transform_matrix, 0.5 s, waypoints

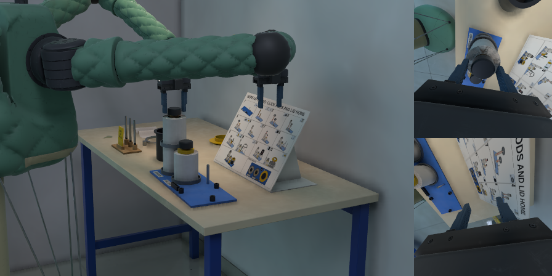R 801 -300 282, 0 0 -100, 95 -32 0, 58. L 603 -18 245, 0 0 -100, 97 -23 0, 62. Base. Camera -720 -1828 697, 61 75 -24, 78 -63 0
right matrix: 0.320 0.947 0.000 0.801 0.947 -0.320 -0.001 -0.300 -0.001 0.001 -1.000 0.282; gripper: 0.058
left matrix: 0.234 0.972 -0.004 0.603 0.972 -0.234 0.004 -0.018 0.003 -0.004 -1.000 0.245; gripper: 0.062
base: 0.000 0.000 0.000

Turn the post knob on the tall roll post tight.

left matrix: 0.232 0.973 0.001 0.603 0.973 -0.232 0.000 -0.018 0.001 0.001 -1.000 0.245; gripper: 0.041
